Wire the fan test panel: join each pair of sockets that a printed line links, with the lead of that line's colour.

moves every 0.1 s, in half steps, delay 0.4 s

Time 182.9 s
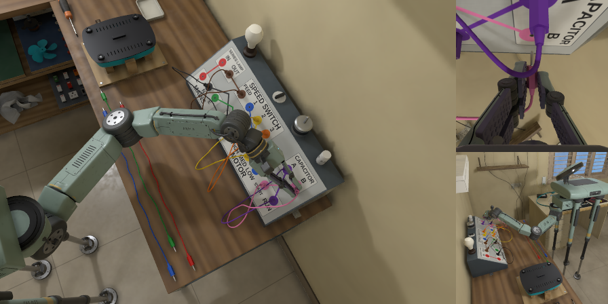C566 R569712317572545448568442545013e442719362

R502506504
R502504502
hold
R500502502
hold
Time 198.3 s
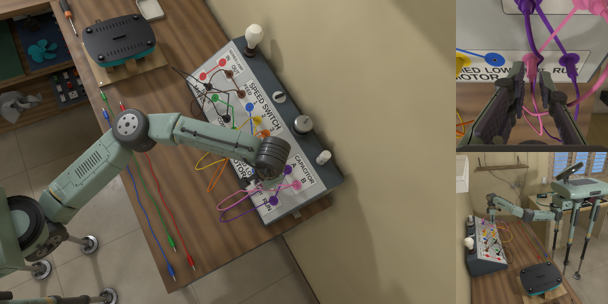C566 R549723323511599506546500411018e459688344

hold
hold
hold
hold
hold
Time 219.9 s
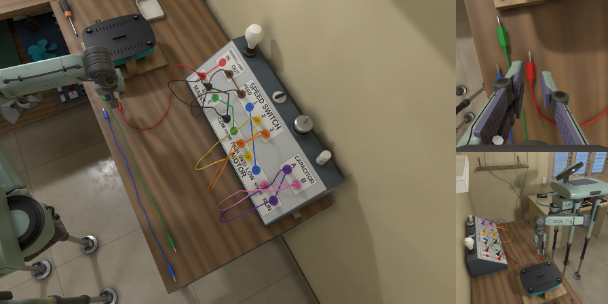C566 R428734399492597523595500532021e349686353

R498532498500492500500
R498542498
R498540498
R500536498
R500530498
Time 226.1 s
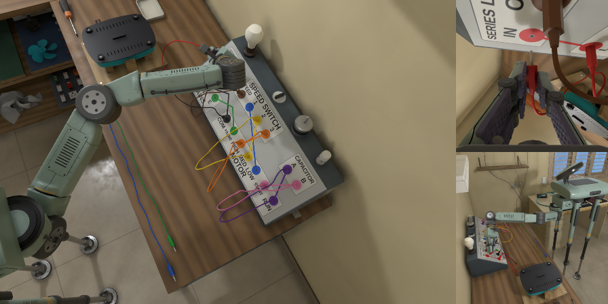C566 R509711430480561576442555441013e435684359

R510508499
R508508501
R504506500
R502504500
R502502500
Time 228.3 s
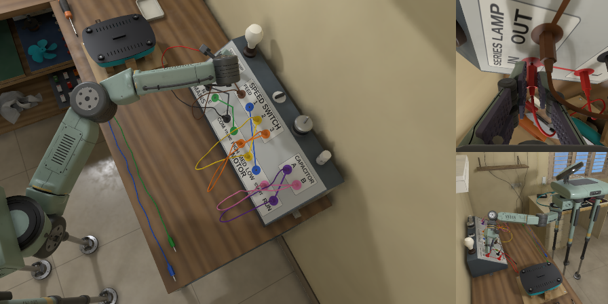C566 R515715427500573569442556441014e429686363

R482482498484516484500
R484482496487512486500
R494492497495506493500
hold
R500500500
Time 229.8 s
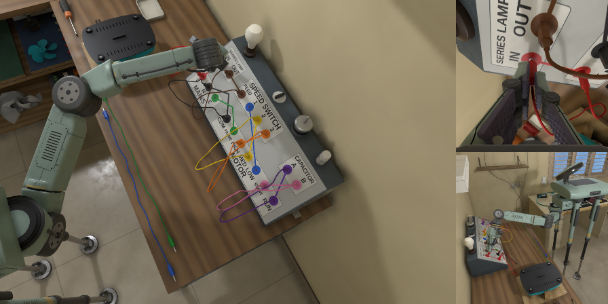C566 R513712427516579559441556441005e419686366

R506510503
R509514505
R511518505
R511520505498500500500
R511524505
R511526507
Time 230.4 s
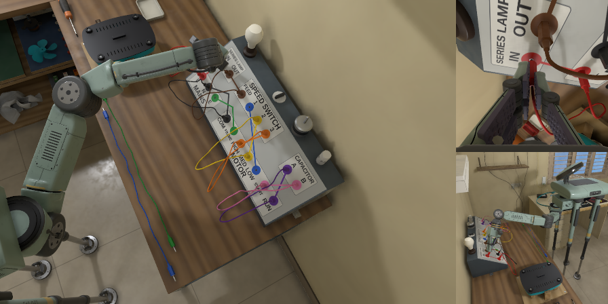C566 R513712427516579559442556441005e419686366

R511524505
hold
hold
R506514503
R502508500
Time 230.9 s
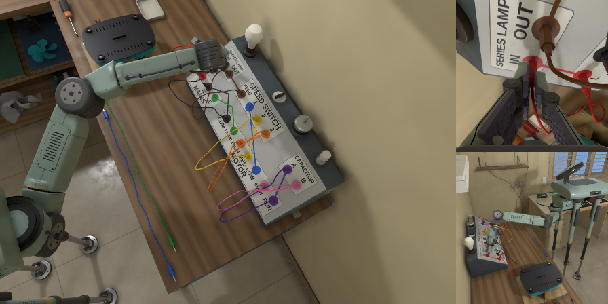C566 R514713427515579560442556441005e421687366

R500504500
R498500500
hold
R498500498
hold
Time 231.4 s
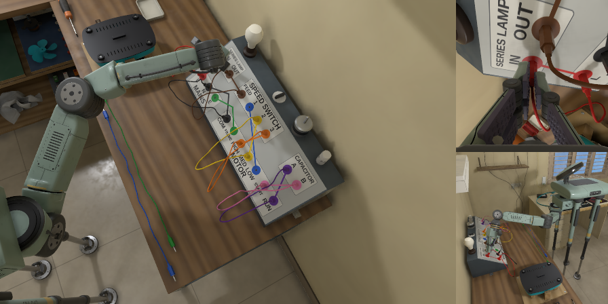C566 R514713427515579560442556441005e421687366

hold
R498500500500500500512
hold
hold
hold
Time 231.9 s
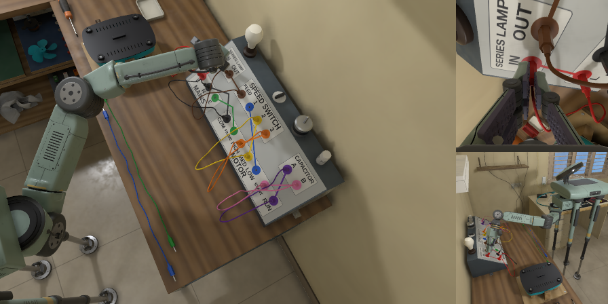C566 R514713427516579559442556441005e420687366

R500494498
R496476485
R489452471e489470493
R479426457e485462490
R471412454498496498503e485470492
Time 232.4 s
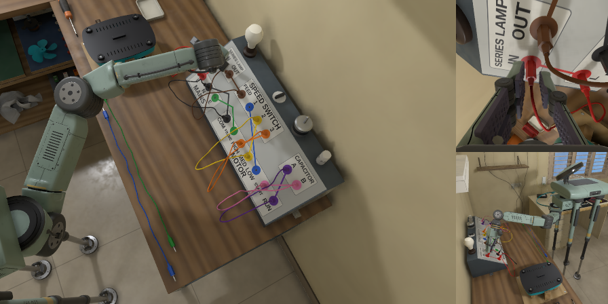C566 R514714427516579559442556441018e420687366

R462432465493480489500e484486498
R456464481486462480500e482492500
R453490492481452474500e477498503
R452500494481448472500
R450506496483446474500
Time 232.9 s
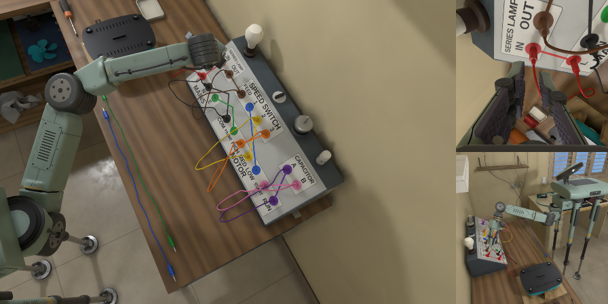C566 R510699419516579559443556440018e417681364

R446508496483446474500e467504506
R440510495483446474500e457498505
R438512495485446476500e455502505
R434514492484444478500e455506505
R432518494486442478500
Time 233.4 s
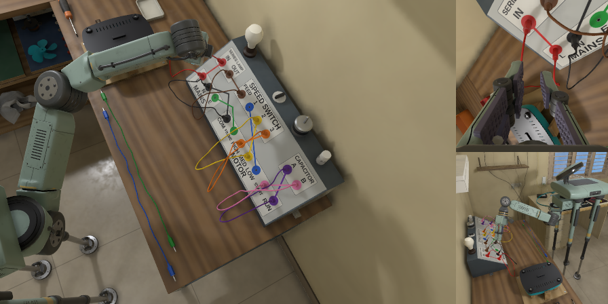C566 R497695416511584553486554417021e410681366

R430518496486442478500
R428518494486442480500e449514502
R426520493488442480500e444504497
R426520493490442481500e435490488
R422522493490442483500e435486484
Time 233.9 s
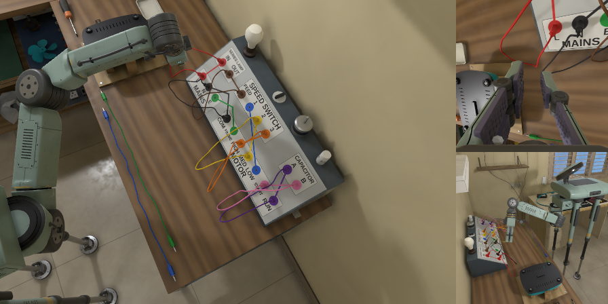C566 R480698414505589546541540418021e397682367

R420526493488440484500e437500487
R420528493490440485500e441510489
R422528495492440485500e438494479
R420530493491440487500e437490474
R416532492493438487500e438502477
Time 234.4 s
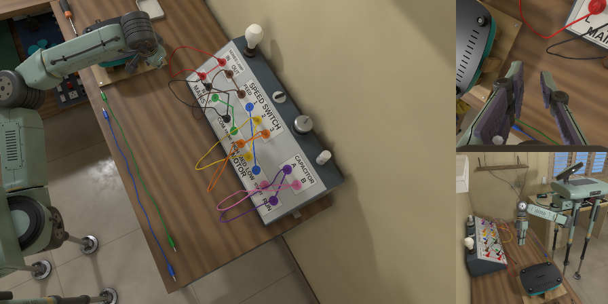C566 R460703412500592538583521449021e381683365

R416538492493438489500e440516479
R416540494493438489500e444514477
R416542494495440491500e440494465
R422544493497448494500e444492463
R430554492498466496500e447512470
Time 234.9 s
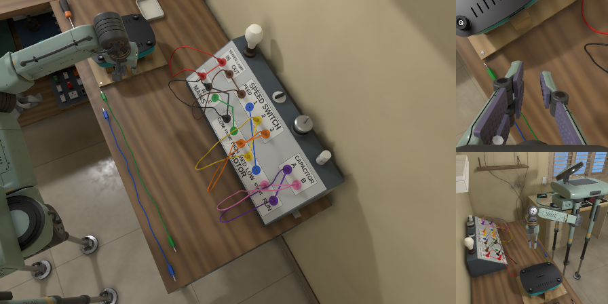C566 R441710411495595530600507495021e364683360

R444562493498486498500e452528476
R464562496
R482554498
R494532499
hold
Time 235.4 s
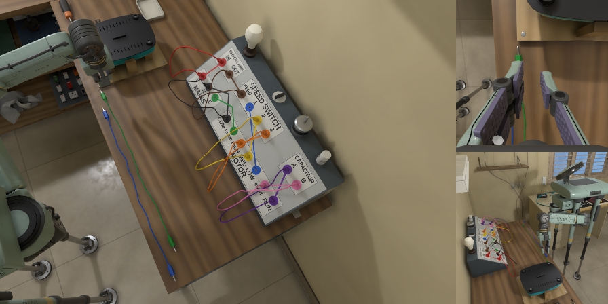C566 R418723409489597522589499547021e348685352

hold
hold
R500518500
R500536500
R498544500
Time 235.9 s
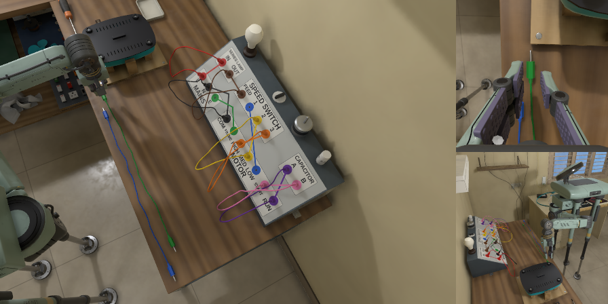C566 R413734408489597521588500548021e343691350

R498540500
R498534498
R500530500e498506500
R500522500e500502500
R500516500
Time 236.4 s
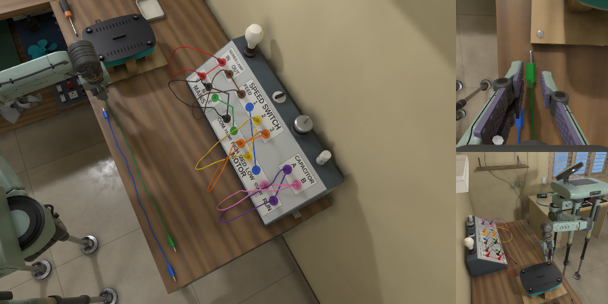C566 R412742408489597521588500548021e342695350

R500508500500500500500
R500504500
R500504500500500500488
hold
hold
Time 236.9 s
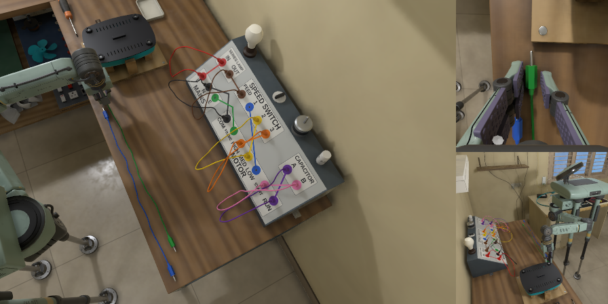C566 R412748408489597521588500548021e341697350

hold
hold
hold
hold
R502502500500500500490
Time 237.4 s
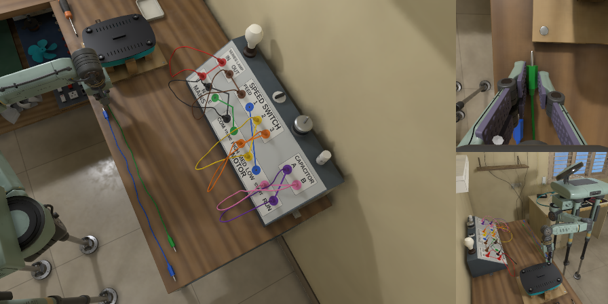C566 R412748408488597521588500548013e341697351

hold
hold
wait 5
R504474498
R508444497
R520414486e518458502
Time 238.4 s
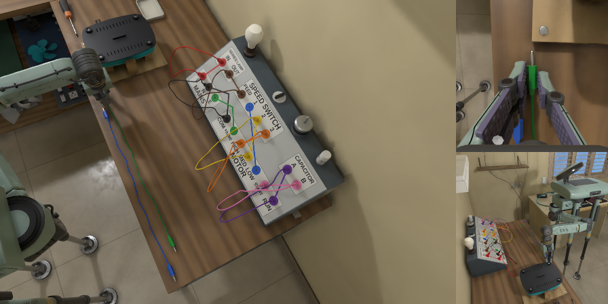C566 R412748408488597521588500548013e341697351

R537402474e530446505
R563404457493502493500e539452513
R583416443484506484500e542470519
R598426435478508477500e546480523
R602436433477508475500e547488526
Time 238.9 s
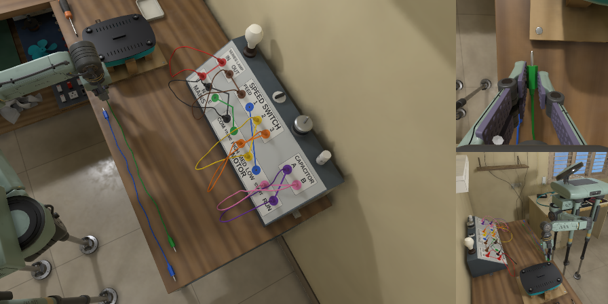C566 R414737407489597521588500548013e343693351

R609442432477508473500e551496528
R610448434475508471500e551502528
R616452437475508469500
R620456442475508469500
R621464446476510467500
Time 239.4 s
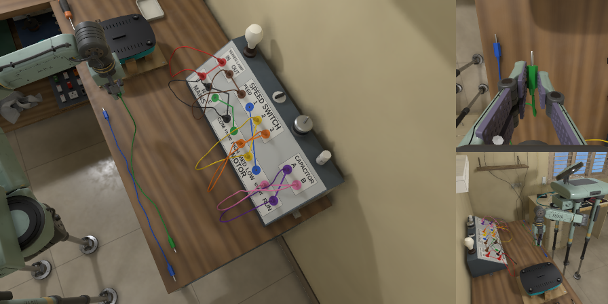C566 R436715392503600509590493544013e355684356

R625468450476510465500e565524530
R631472451474510463500e569528528
R632476455474508463500
R629482461473508457500
R625490462470510450500
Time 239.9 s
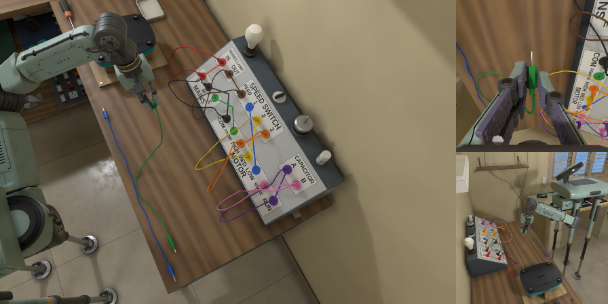C566 R467703376529595486589478540013e371686364

R608514472468510448500e540610521
R588542484470508450500
R564572500478504461500
R545592511488502479500
R536592518e513570493
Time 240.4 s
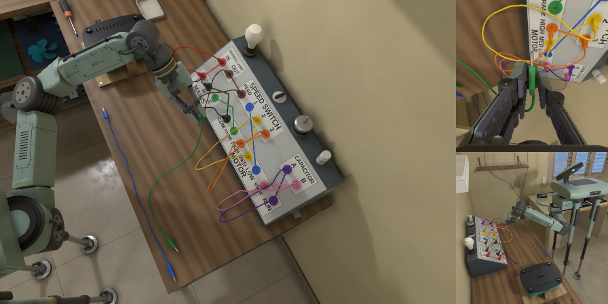C566 R501697363558571460581457540013e390699371

R532576520e517536496
R526558519e513524495
R518544516e510518497
R511524509
hold
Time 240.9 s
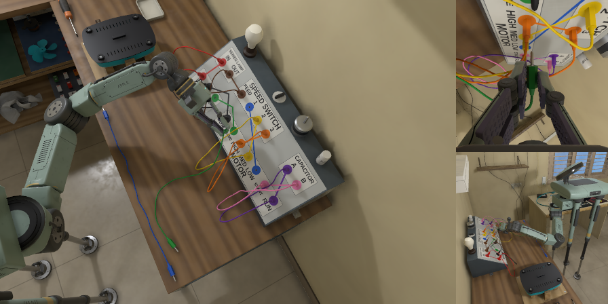C566 R518714363572545447569443545013e396727372

hold
hold
R504502498
R511506495
R513510495
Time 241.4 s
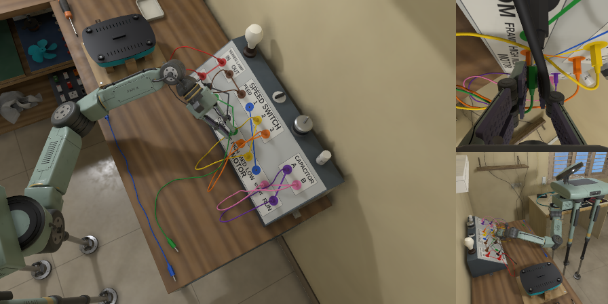C566 R522724367572546447569443545013e399730372

R510512499
R504510504
R499508510500500498500
R497504512
R495502511
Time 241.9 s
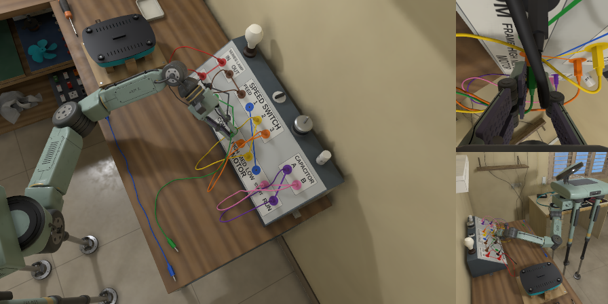C566 R524725366572546447569443545013e400731372

R495500509
R497502508
R499504506
R502506504
R502504504
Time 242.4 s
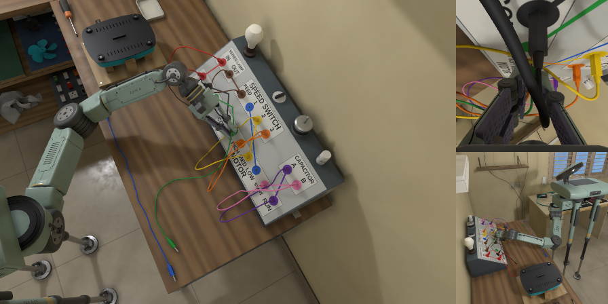C566 R524727368572545447569443545013e401732371

R502504502
hold
hold
R499502506
R497504510
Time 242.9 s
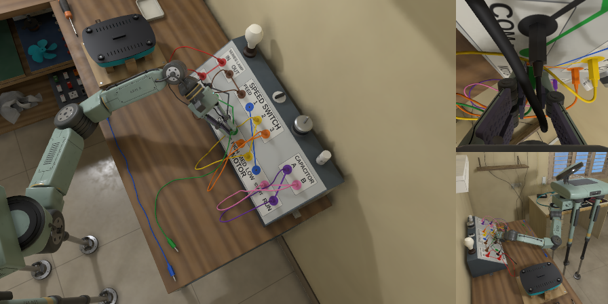C566 R524728370572545447569443545013e401732371

R494504513
R494506515
R494508517
R496508516
R497506510
hold
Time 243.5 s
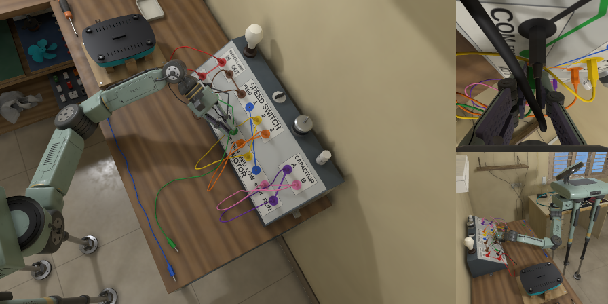C566 R523728370572544447569443545013e401733371

hold
R500502502511490507500e483472506
R500502502522480515500
R498500500528476519500
R500500500526478517510
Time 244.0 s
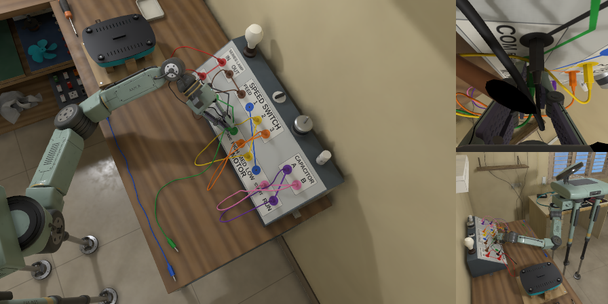C566 R522728373572545447568442545013e401733371

R500500502517486512505
hold
R498500500
R498498498502500500500
R495488493511492507500
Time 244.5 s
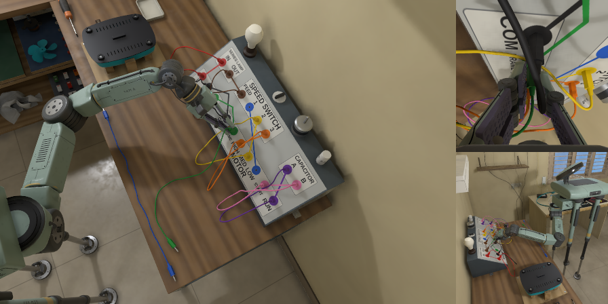C566 R522728373573560468568442545014e395722373

R489480489519484512500
R489482489515486510500
R495492495
hold
hold
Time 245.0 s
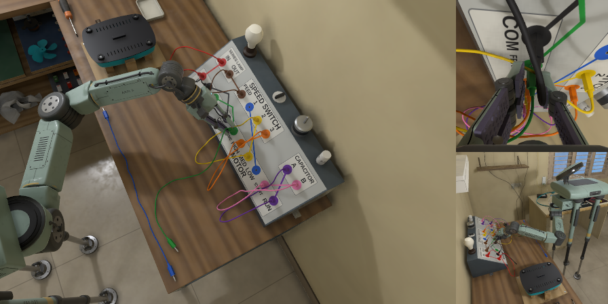C566 R522728373572565474568442545018e394718373

R500498500
R500498500500500500482
hold
R500500500
hold
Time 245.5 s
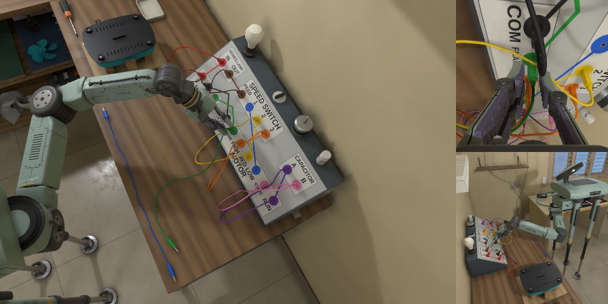C566 R520725371570570483568442545018e392711373

hold
hold
hold
hold
R502502500
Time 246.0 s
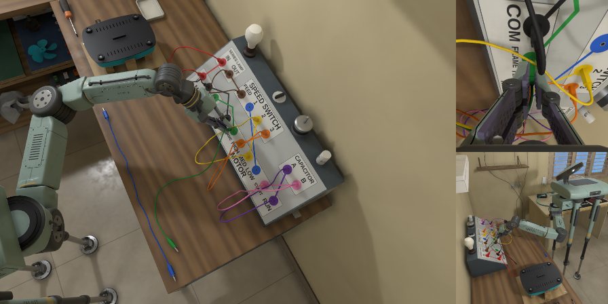C566 R520725371570570483568442545005e392711373

R504506502
R506510503
R509516505
R511518505
R511520505
R509518505e502498500
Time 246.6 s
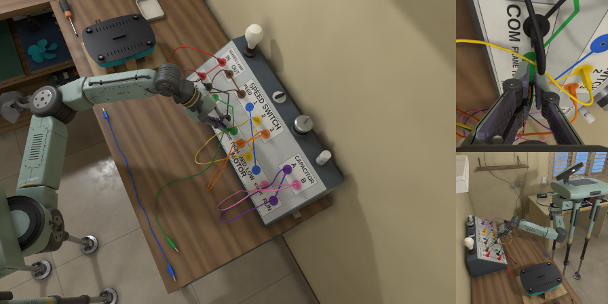C566 R520725371570569483568442545004e392711373

R511520505
R511522505
hold
hold
R507514505
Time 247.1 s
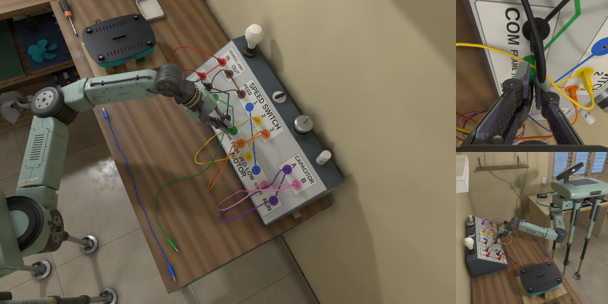C566 R521726372570569482568442545004e393712373

R504508502
R500504500
R498500500
hold
hold
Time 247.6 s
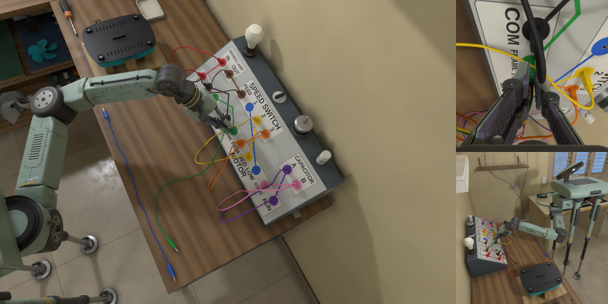C566 R521726372570569482568442545004e393712373

R500500500500500502512
hold
hold
hold
hold
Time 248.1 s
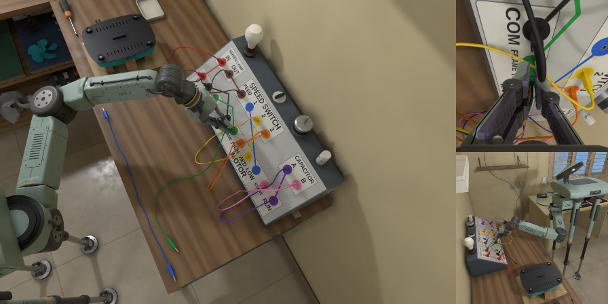C566 R521726372570569483568442545004e392711373

hold
R490488501
R471468505
R453442505
R438422499500500500503e457466493
R442426483510510499500e461462491
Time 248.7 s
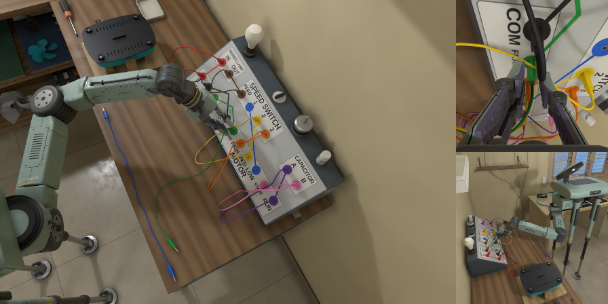C566 R521726372569570483568443545018e393711373

R457452471526528501500e479470493
R470478460536542504500
R475492457540548505500
R474496451540550503500
R474498451538550502500
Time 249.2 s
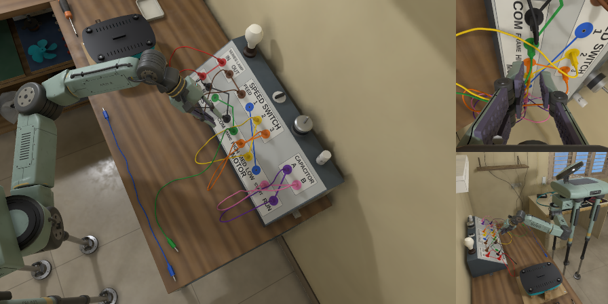C566 R510713372570570484568442545019e384705371

R472500446538552502500e504488498
R472502444534550502500e498486498
R469502440534552504500e502494500
R469502438532554504500e508496501
R469504436530554502500
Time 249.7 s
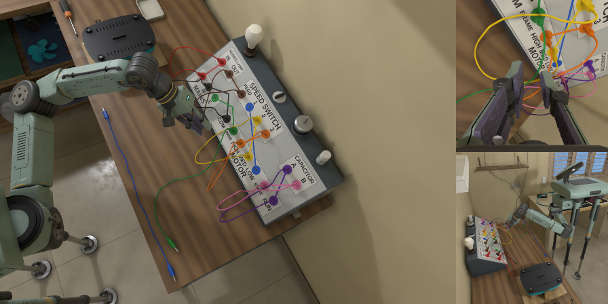C566 R501708359560578483577437488021e384702371

R469506434530554502500
R471506434530554503500
R472506432528558503500e520492502
R474506432524558501500
R476510433524558501500
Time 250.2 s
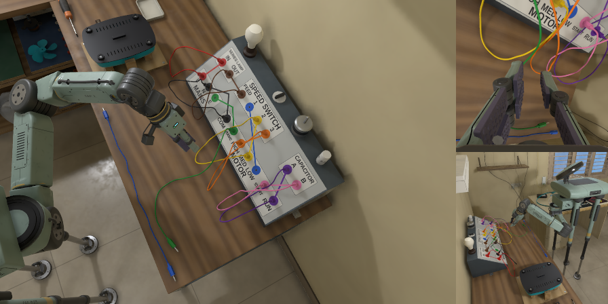C566 R493709343550584481559451436021e384700371

R479512435524558503500
R483512438522558503500e544494501
R485512436520558502500e546496501
R487514436518560502500e552498500
R493516439516560502500e559502499
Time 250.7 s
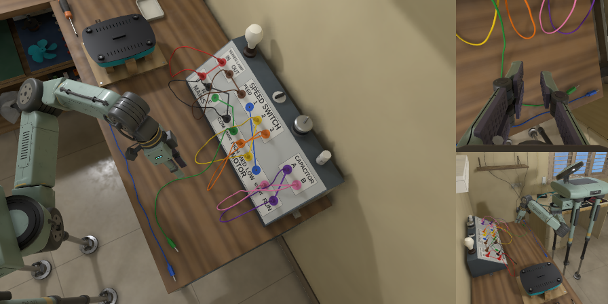C566 R485710325539590481516473405021e390699372

R495518439516560502500e561500497
R495520439514560500500
R497522439512560499500
R499526439510560501500
R499528439508558501500
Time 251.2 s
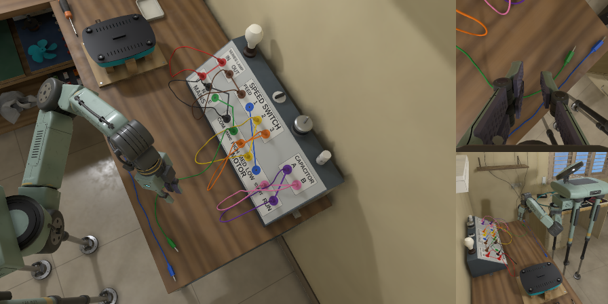C566 R482714308527594480463491407021e404699372

R498536445506546501500e554514488
R498548449504528500500e539512491
R497556459502512500500
R499558474500504500500
R499544490
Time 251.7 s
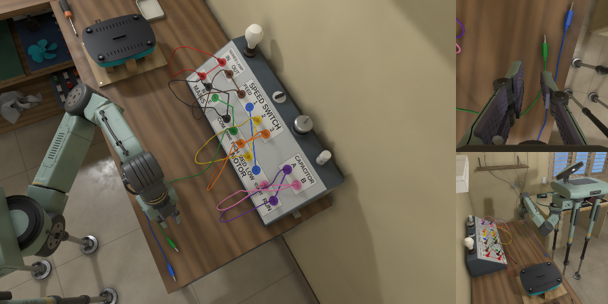C566 R481720292515597479420499440021e422701369

hold
hold
R500500502
hold
R500504500500496500500
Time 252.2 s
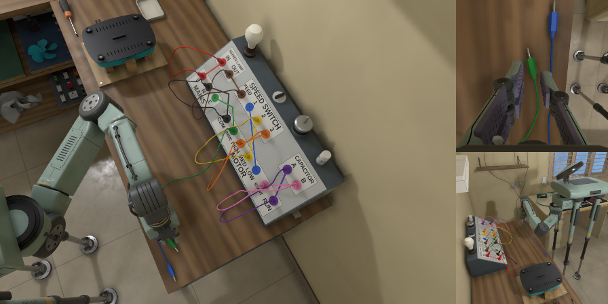C566 R481734283511597479412500452021e429706367

R502508498500486500500
R502514498500478500500
R500518496500472500500
R500524496500474500500e492494503
R502532496500484500500e494502503
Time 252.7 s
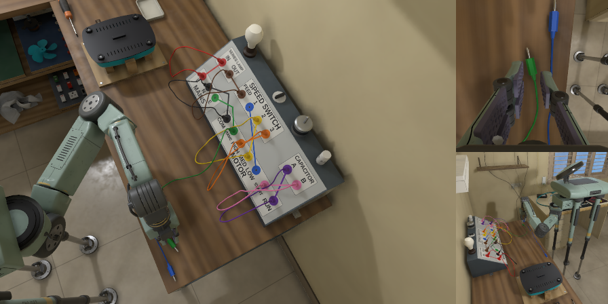C566 R480735283512597479413500451021e428707368

R502538498500492500500e494508503
R500536498e496514504
R500530498
R500524500
R500516500
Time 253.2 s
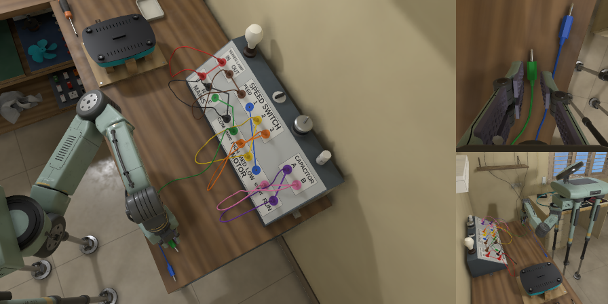C566 R481740282516597482425500434021e427706368

R500506500
hold
R500502500500500500488
hold
hold
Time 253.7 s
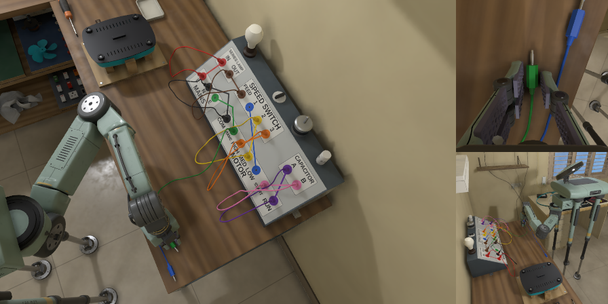C566 R481748282516597482426500433020e426709368

R498502498498500500500
hold
hold
hold
R500502500500500500490
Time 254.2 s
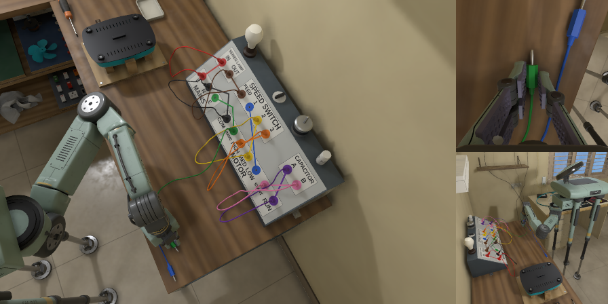C566 R481748282516597483426501433013e426709368

hold
hold
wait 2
R500474504
R500444514
R497422540498494500500
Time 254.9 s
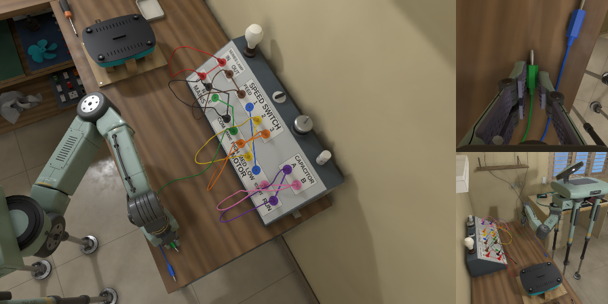C566 R481748282517597482426501433013e426710369

R494416568494484499500e438482515
R490424589486466498500e405494519
R486438601480450498500
R486450603476442499500
R490456602474442499500
